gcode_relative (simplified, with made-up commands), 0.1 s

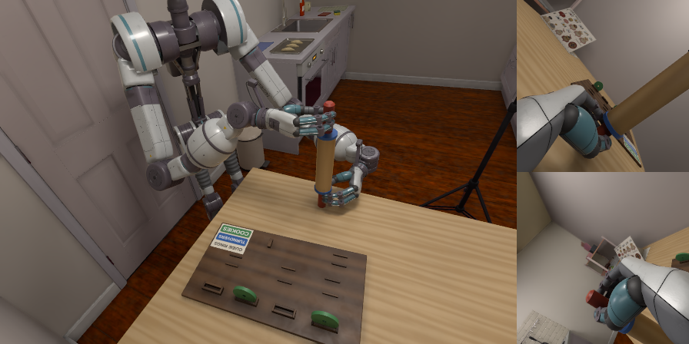R 702 120 383, 41 91 -2, 91 -41 -2, 23, tips 22 36 153, 34 80 155, 10 80 154. L 701 137 69, -37 -92 -11, -93 37 0, 23, tips 21 -36 153, 29 -80 155, 6 -80 155. Base. Camera 1195 -381 773, -68 36 -64, 55 83 -11

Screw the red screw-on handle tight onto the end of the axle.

T1 G91 G1 X-0.7 Y0.3 Z-0.5 A0.0 B0.0 C-3.3 S8.4
T2 G91 G1 X0.0 Y0.0 Z0.0 A0.0 B0.0 C0.0 S8.3
